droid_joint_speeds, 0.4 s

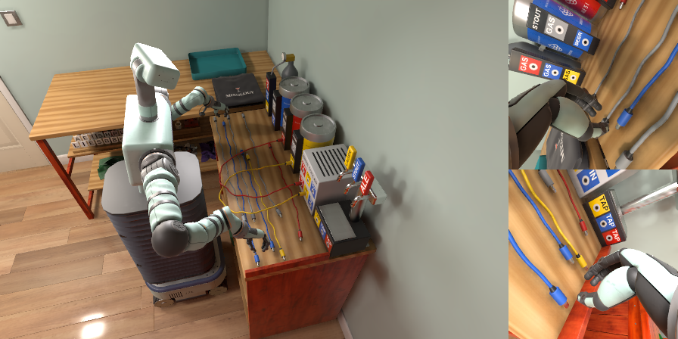R joints 30 108 -62 140 29 -63 101, 352 -418 71, 6 -32 -95, 100 0 6, 20, tips 13 23 104, 20 56 105, 5 56 106. L joints -11 30 23 138 55 -97 23, 345 427 72, 8 31 -95, -100 7 -6, 20, tips 13 -23 104, 20 -56 105, 5 -55 105. Torso joints 236. Base. Camera 212 -991 1114, 15 68 -72, 97 -22 -1

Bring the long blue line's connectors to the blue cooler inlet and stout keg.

[-0.12, -0.12, -0.07, -0.05, -0.23, -0.06, 0.13, 0.75, 0.000, 0.000, 0.000, 0.000, 0.000, 0.000, 0.000, 0.000, 0.000, -0.06, -0.09, -0.09, -0.10, -0.20, 0.24, -0.15, 0.75, 0.000, 0.000, 0.000, 0.000, 0.000, 0.000, 0.000, 0.000, 0.000, 0.000, 0.000, 0.000, 0.000]
